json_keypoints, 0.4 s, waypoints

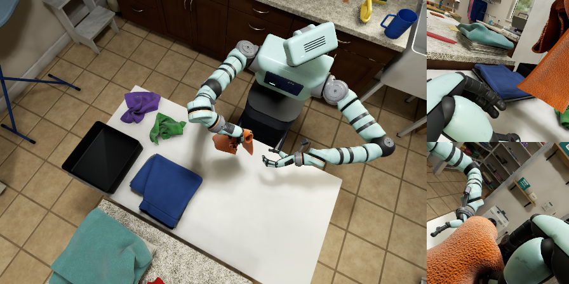R 579 -60 1190, -3 24 -97, -13 96 24, 6, tips 11 21 104, 18 39 104, 3 40 106. L 500 75 1002, -23 -88 -41, -97 25 0, 31, tips 12 -17 104, 18 -62 105, 3 -61 105. Base. Camera 927 10 2014, -34 -16 -93, -45 89 1
{"right": {"points": [582.7, -88.4, 1306.7, 580.8, -72.1, 1187.1, 577.5, -47.0, 1193.5], "thumb": [10.8, 20.6, 104.1], "index": [18.1, 39.1, 104.5], "middle": [3.1, 39.6, 105.9]}, "left": {"points": [527.4, 180.9, 1051.2, 475.4, 81.3, 1001.8, 525.2, 68.5, 1002.1], "thumb": [12.2, -17.4, 104.1], "index": [17.9, -61.5, 105.4], "middle": [3.3, -61.5, 105.4]}, "base": [0.0, 0.0, 0.000]}

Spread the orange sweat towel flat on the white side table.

{"right": {"points": [582.7, -88.3, 1306.9, 580.3, -69.1, 1188.0, 577.8, -49.9, 1192.9], "thumb": [18.1, 61.6, 84.1], "index": [13.1, 14.1, 88.0], "middle": [5.2, 25.0, 96.6]}, "left": {"points": [560.8, 177.3, 1064.7, 501.0, 78.9, 1021.9, 550.4, 62.8, 1021.7], "thumb": [12.3, -17.1, 104.1], "index": [17.8, -61.2, 105.1], "middle": [3.3, -61.7, 105.5]}}
